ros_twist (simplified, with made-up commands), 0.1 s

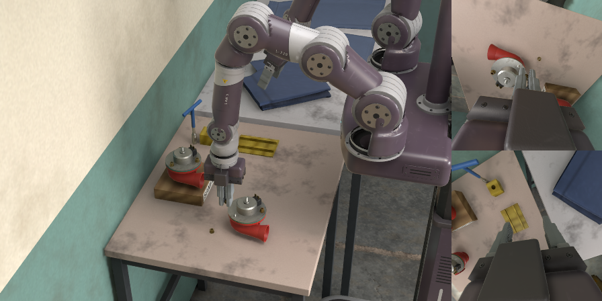R 416 -284 206, 37 -9 -93, -26 -97 -1, 66. L 413 188 120, 0 0 -100, 100 5 0, 8. Base. Camera -6 1489 1269, 25 -77 -59, -96 -28 -3

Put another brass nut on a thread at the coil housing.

right_twist: {linear: {x: 0.000, y: 0.000, z: 0.000}, angular: {x: 0.00, y: 0.00, z: 0.00}}
right_gripper: {position: 0.066}
left_twist: {linear: {x: -0.050, y: 0.003, z: -0.084}, angular: {x: -0.04, y: -0.01, z: -0.06}}
left_gripper: {position: 0.000}
cmd_vel: {linear: {x: 0.000, y: 0.000}, angular: {z: 0.00}}
